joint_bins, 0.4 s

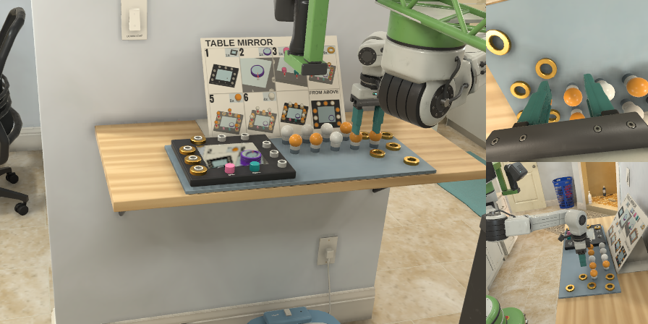R joints 68 98 -103 117 91 -75 48, 791 -160 87, 0 0 -100, 0 100 0, 51. Torso joints 412. Base. Camera -710 668 730, 87 -28 -41, -28 -96 5

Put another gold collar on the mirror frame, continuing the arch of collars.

138 118 113 121 114 138 114 137 125 128 128 128
